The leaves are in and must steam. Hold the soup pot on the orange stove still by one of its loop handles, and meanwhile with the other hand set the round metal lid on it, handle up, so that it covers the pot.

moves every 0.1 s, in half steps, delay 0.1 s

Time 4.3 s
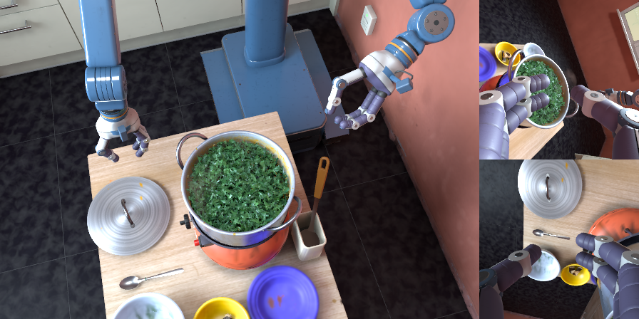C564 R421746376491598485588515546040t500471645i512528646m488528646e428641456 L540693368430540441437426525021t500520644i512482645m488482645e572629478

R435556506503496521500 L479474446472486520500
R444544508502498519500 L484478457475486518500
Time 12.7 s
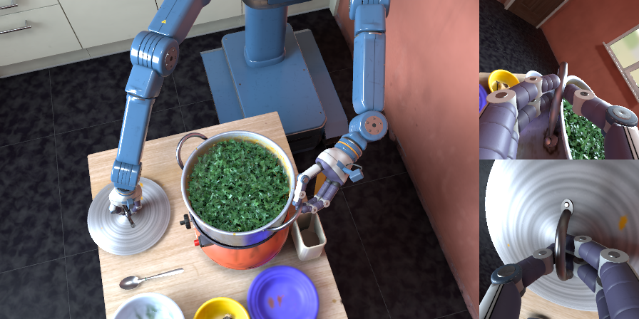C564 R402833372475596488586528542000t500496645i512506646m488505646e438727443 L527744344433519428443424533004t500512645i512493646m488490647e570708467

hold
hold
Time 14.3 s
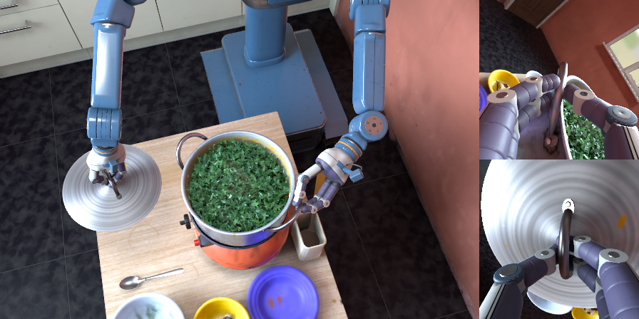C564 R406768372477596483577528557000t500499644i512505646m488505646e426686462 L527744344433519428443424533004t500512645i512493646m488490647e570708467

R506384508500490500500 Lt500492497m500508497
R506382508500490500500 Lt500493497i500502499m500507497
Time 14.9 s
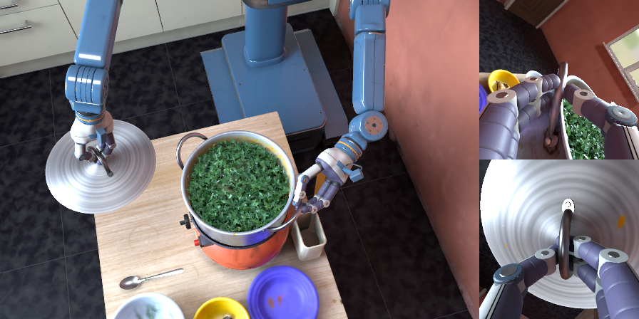C564 R410733371480596480570528566000t500499644i512505646m488505646e431675467 L527744344433519428443425533004t500512645i512492646m488490647e570708467

R566412500500488500500 Lt500493497m500507497
R585430498500488500500
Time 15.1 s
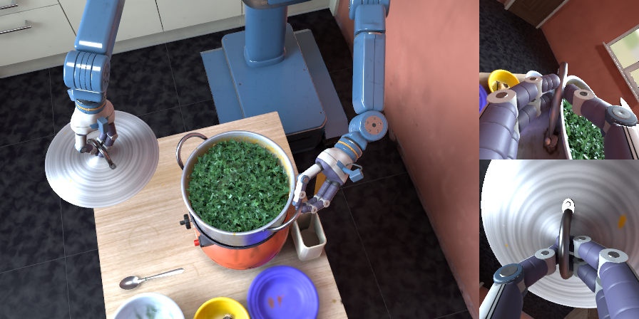C564 R416724370481596479567528569000t500499644i512505646m488505646e436672467 L527744344433519428443425533004t500512645i512492646m488490647e570708467

R598458496500488500500
R606476495500488500500
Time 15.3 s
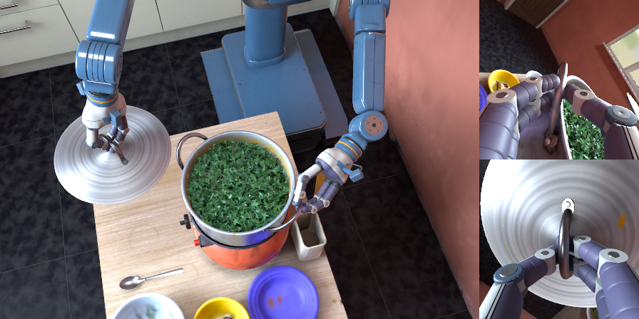C564 R426719369482596478564528572000t500499644i512505646m488505646e442669466 L527744344433519428443425533004t500512645i512492646m488490647e570708467

R611492492500490500500
R611500492500492500500
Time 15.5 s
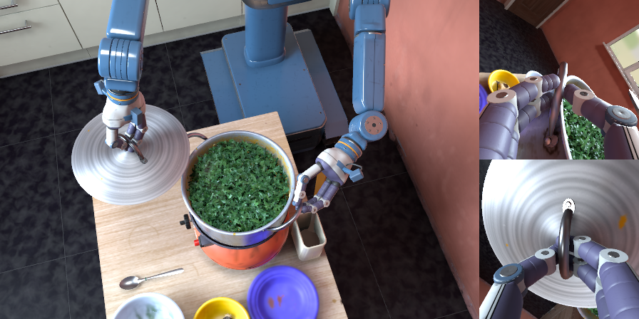C564 R438718367482596478560529574000t500499644i512505646m488505646e449667465 L527744344433519428443425533004t500512645i512492646m488490647e570708467

R609506493500492500500
R609506493499492498500
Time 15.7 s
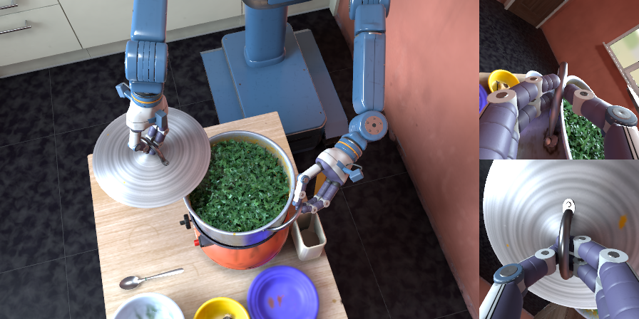C564 R449718366482596477558529576000t500499644i512505646m488505646e456666464 L527744344433519428443425533004t500512645i512493646m488490647e570708467

R606506495499492498500 Li500502499
R601506495499494498500 Lt500492497i500503499m500508497
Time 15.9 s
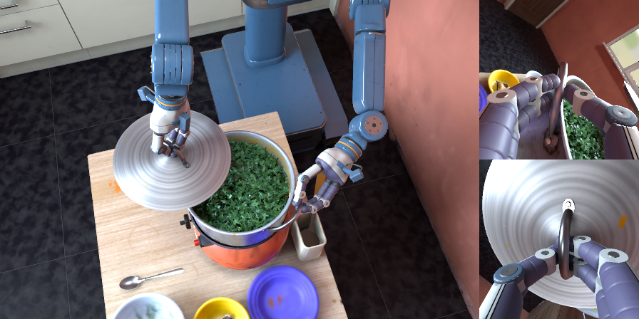C564 R461719364483596477556529578000t500499644i512505646m488505646e462666463 L527744344433519428443425533004t500512645i512493646m488490647e570708467

R592506494499494498500 Lt500493497i500502499m500507497
R584508496501494497500 Lt500492496i500503499m500508496
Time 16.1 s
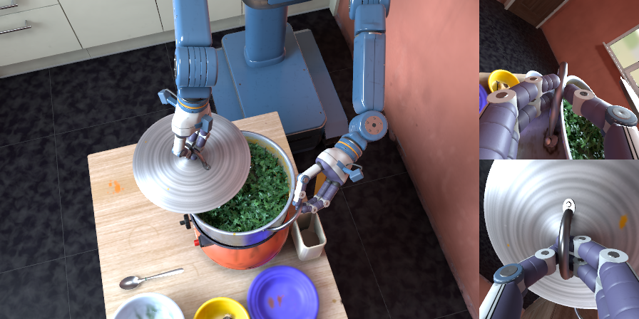C564 R468720364484596477555529579000t500499644i512505646m488505646e466666462 L527744344433519428443425533004t500512645i512492646m488490647e570708467

R574508498500494500500 Lt500491496m500509496
R564508501500496500500 Lt500490496i500504499
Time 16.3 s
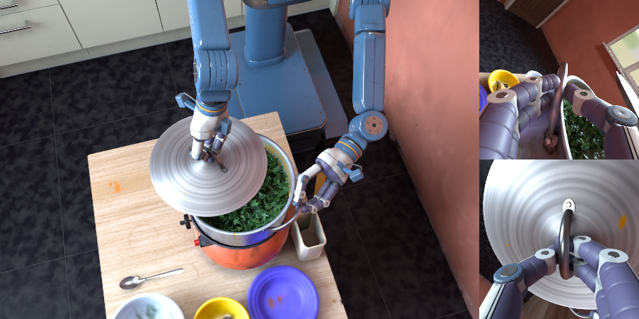C564 R479721362484596477553528580000t500499644i512505646m488505646e474669460 L527744344433519428443425533004t500512645i512493646m488490647e570708467

R554508503 Lm500509496
R541506503499498498500
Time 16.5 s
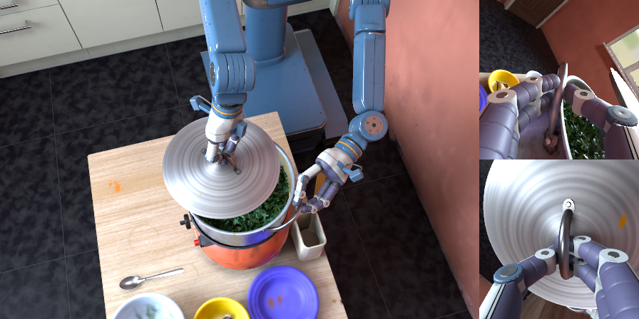C564 R485722361484596477552528581000t500499644i512505646m488505646e478670459 L527744344433519428443425533003t500512645i512493646m488490647e570708467

R522502505
R504500509
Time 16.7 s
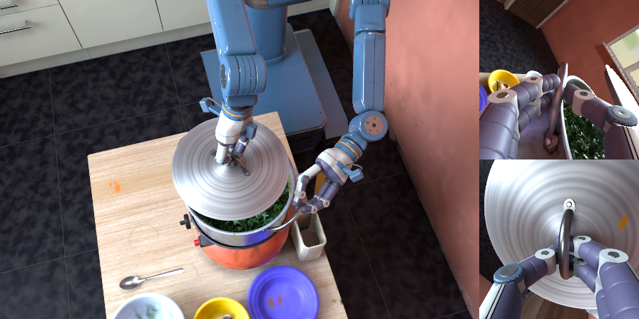C564 R488722361485596476551528581000t500499644i512505646m488505646e479671458 L527744344433519428443424533003t500512645i512493646m488490647e570708467

hold
Lt500491497i500503499m500508497
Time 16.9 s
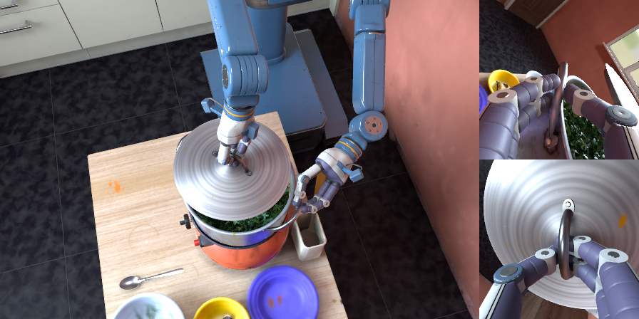C564 R488722361485596476552528581000t500499644i512505646m488505646e479671458 L527744344433519428443425533003t500512645i512493646m488490647e570708467

R500500509 Lt500493497i500502499m500507497
R501510506502500499500
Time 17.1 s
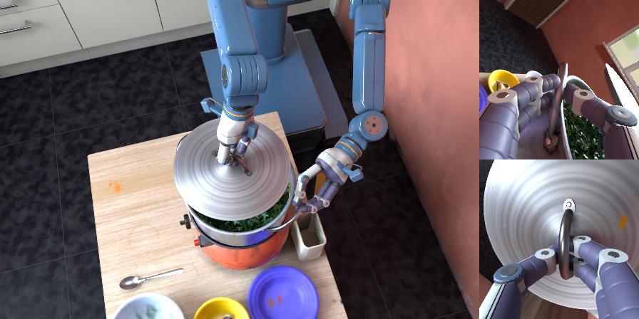C564 R488722361485596476552528581000t500499644i512505646m488505646e479671458 L527744344433519428443425533004t500512645i512493646m488490647e570708467

R502522504 Lt500492497m500508497
R504536503503500496500 Lt500491496i500503499m500509496
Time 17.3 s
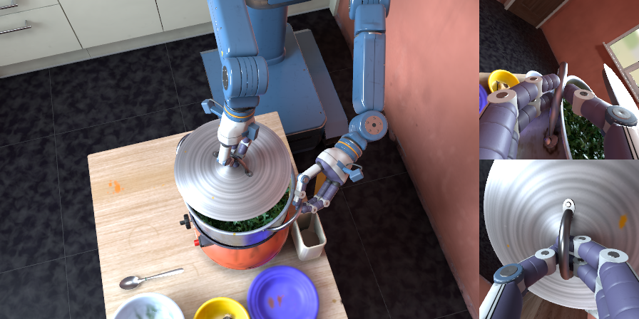C564 R488725360485596477552527581000t500499644i512505646m488505646e480672457 L527744344433519428443424533004t500512645i512493646m488490647e570708467

R505540502505500496500 Lt500490496i500504499m500510496
R505542502505500496500
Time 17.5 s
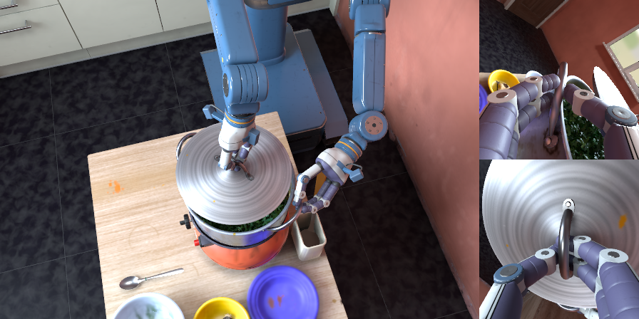C564 R489729360487597479552525582000t500499644i512505646m488505646e480674456 L527744344433519428443425533003t500512645i512492646m488490647e570708467

R504538503
R503526505502500499500 Lm500509496
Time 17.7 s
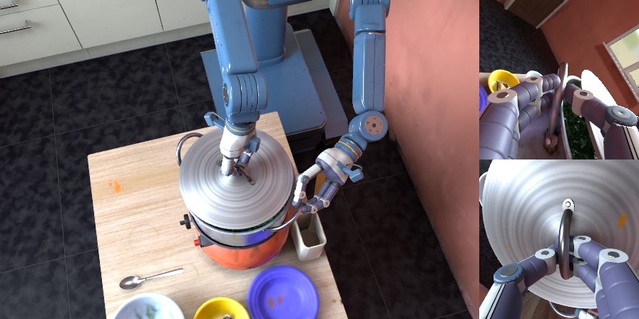C564 R490732359488597480552523582000t500499644i512505646m488505646e480675455 L527744344433519428443425533003t500512645i512493646m488490647e570708467

R501516506
R502506508
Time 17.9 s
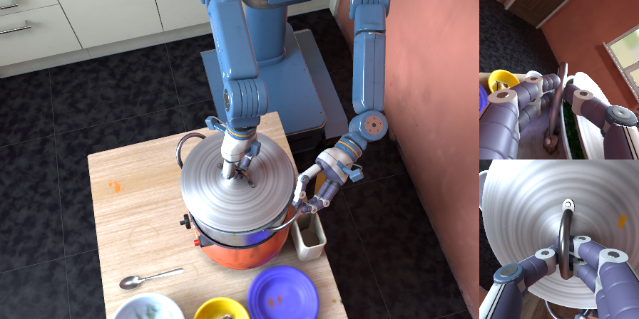C564 R490735358488597481552523582000t500499644i512505646m488505646e480677453 L527744344433519428443425533003t500512645i512493646m488490647e570708467

hold
R498500510
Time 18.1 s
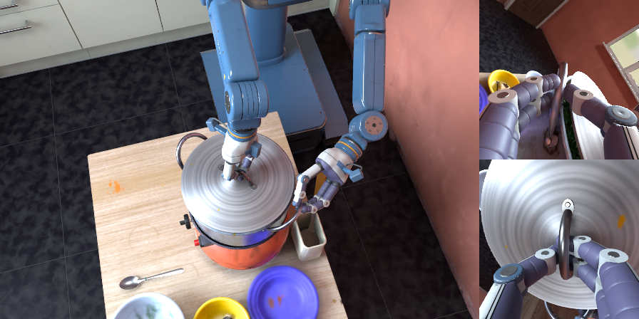C564 R490735359488597481552523582000t500499644i512505646m488505646e480677453 L527744344433519428443425533003t500512645i512493646m488490647e570708467

hold
hold
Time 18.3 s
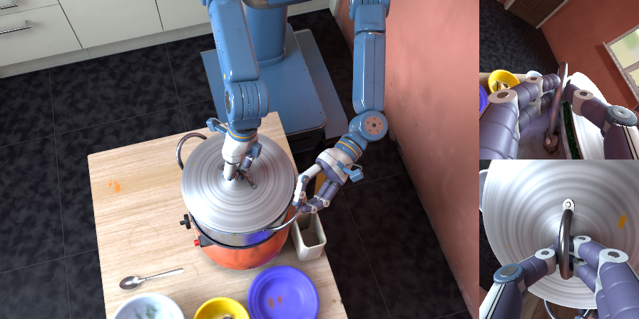C564 R490735358488597481552523582000t500499644i512505646m488505646e480677453 L527744344433519428443425533003t500512645i512493646m488490647e570708467

hold
R499502512
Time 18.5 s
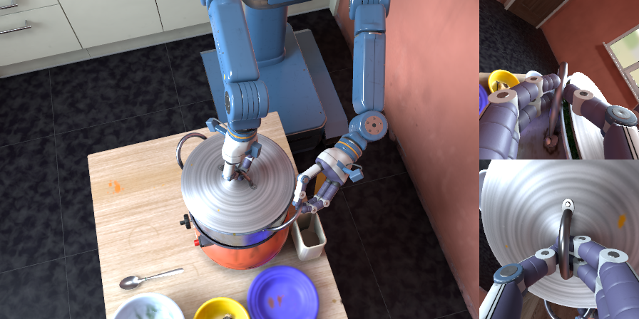C564 R490735358488597481552523582000t500499644i512505646m488505646e480677453 L527744344433519428443425533003t500512645i512493646m488490647e570708467

R500506513
R500508513
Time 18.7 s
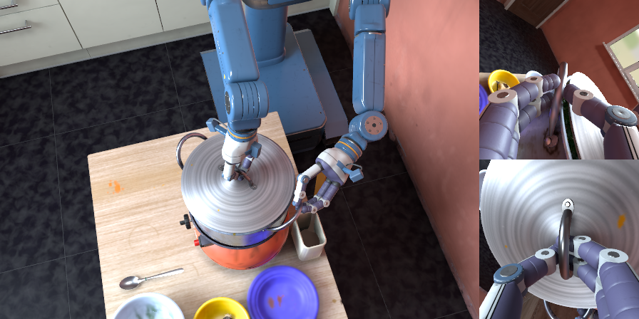C564 R490736359488597481552523582000t500499644i512505646m488505646e480677454 L527744344433519428443425533003t500512645i512493646m488490647e570708467

R499510512
R498510510
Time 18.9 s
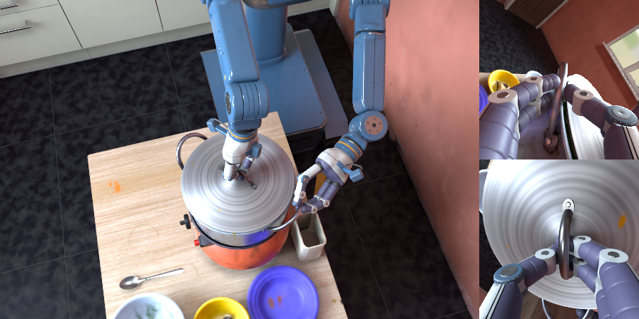C564 R491737359488597481552523582000t500499644i512505646m488505646e480677454 L527744344433519428443425533003t500512645i512493646m488490647e570708467

R497506508
R497502508
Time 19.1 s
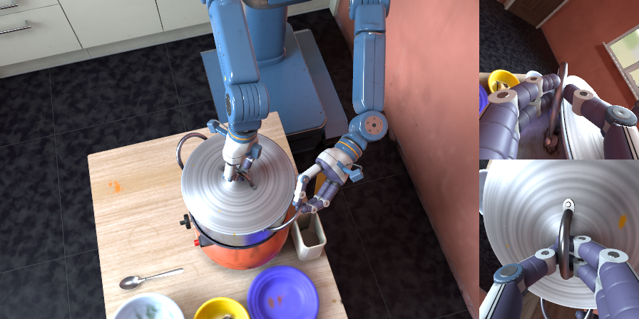C564 R490738359488597481552523582000t500499644i512505646m488505646e480677454 L527744344433519428443425533003t500512645i512493646m488490647e570708467

hold
hold
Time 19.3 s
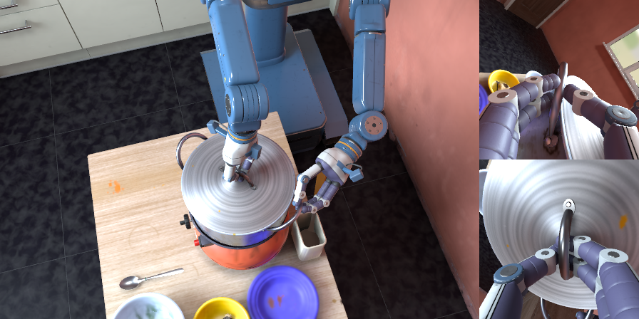C564 R490738359488597481552523582000t500499644i512505646m488505646e480677454 L527744344433519428443425533003t500512645i512493646m488490647e570708467

R498502510t500503498i500496498m500495498
Rt500496501i500501501m500501501
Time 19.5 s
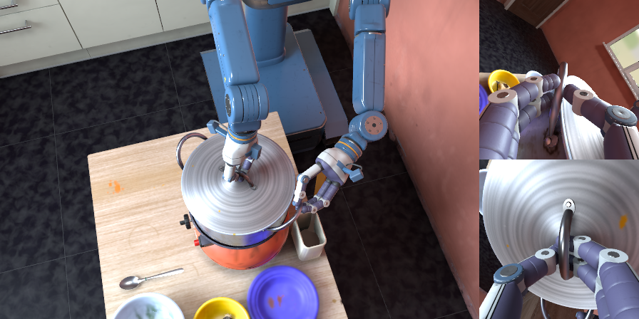C564 R490738359488597481552523582000t500499644i512505646m488505646e480677454 L527744344433519428443425533003t500512645i512493646m488490647e570708467

Rt500484501i500513501m500513500
Rt500479501i500521501m500519500
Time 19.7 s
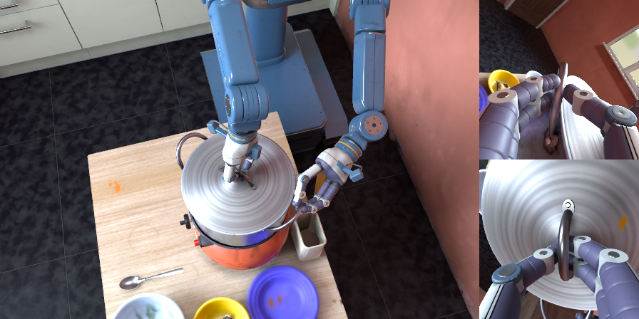C564 R490739359488597481552523582000t500496645i512506646m488505647e480677454 L527744344433519428443425533003t500512645i512493646m488490647e570708467

Rt500478500i500519500m500520500
Rt500486500
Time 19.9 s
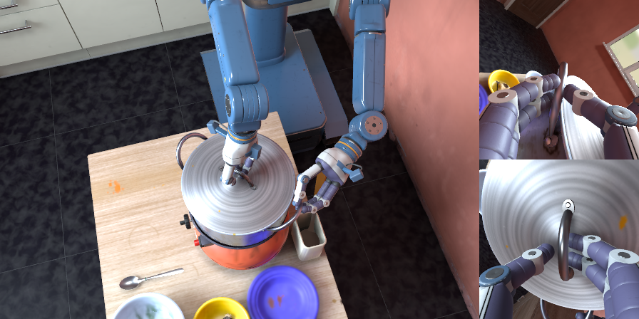C564 R490739359488597481552523582025t500479646i512521647m488520646e480677454 L527744344433519428443425533003t500512645i512493646m488490647e570708467

hold
hold
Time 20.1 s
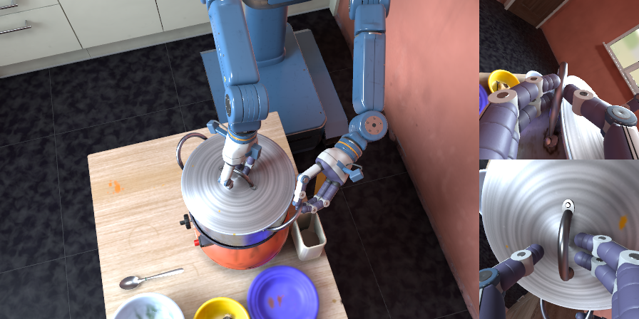C564 R490739359488597481552523582035t500474645i512525647m488525647e480677454 L527744344433519428443425533003t500512645i512493646m488490647e570708467

Ri500501500
hold
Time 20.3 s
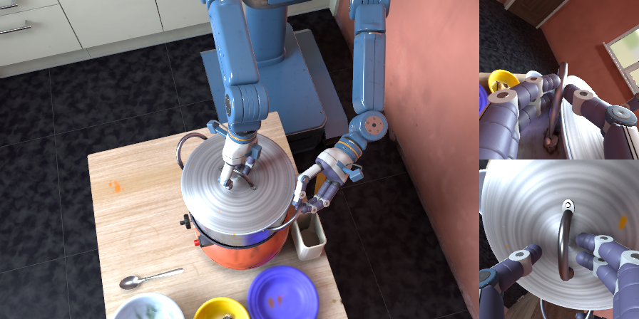C564 R490739359488597481552523582037t500472645i512526647m488527647e480677454 L527744344433519428443425533003t500512645i512493646m488490647e570708467

R499498507
R499496507
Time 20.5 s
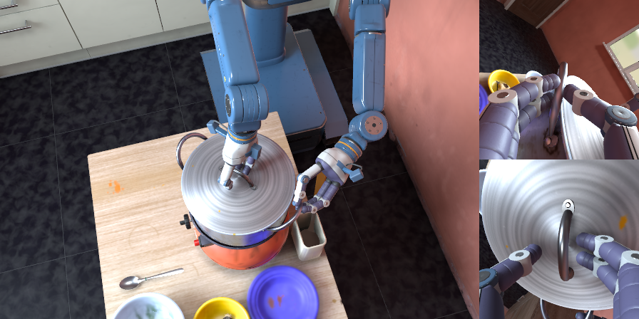C564 R490738359488597481552523582037t500472645i512527647m488527647e480677454 L527744344433519428443425533003t500512645i512493646m488490647e570708467

R498494510
R498492510500500500500
